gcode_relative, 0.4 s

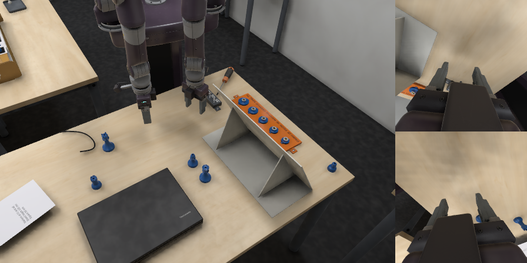R 306 -165 100, -1 1 -100, 99 -17 -1, 68. L 321 34 85, -1 1 -100, -83 -55 0, 60. Base. Camera 1168 -278 942, -62 24 -75, 35 94 0

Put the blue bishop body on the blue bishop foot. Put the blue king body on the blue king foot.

T1 G91 G1 X14.5 Y-92.5 Z8.7 A0.1 B-0.1 C0.6 S67.9
T2 G91 G1 X74.8 Y-56.2 Z-3.5 A0.1 B0.2 C-0.4 S59.9
